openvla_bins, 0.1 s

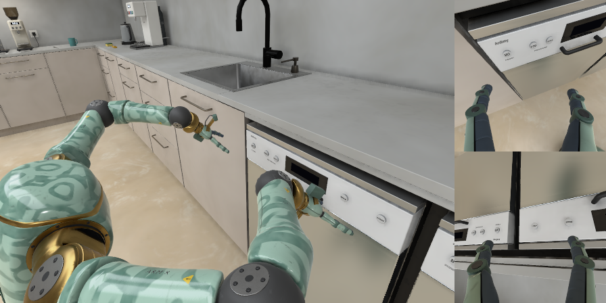R 222 135 559, 80 40 45, -28 -41 87, 83, tips 0 -50 96, 0 49 97. L -11 -29 889, 76 43 48, 19 56 -81, 83, tips 0 50 96, 0 -49 97. Camera 1225, -5 -88 -47

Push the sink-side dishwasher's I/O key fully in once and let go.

137 131 130 132 135 121 255 128 128 128 128 128 128 135 131 135 134 137 123 255 128 128 128 128 128 128
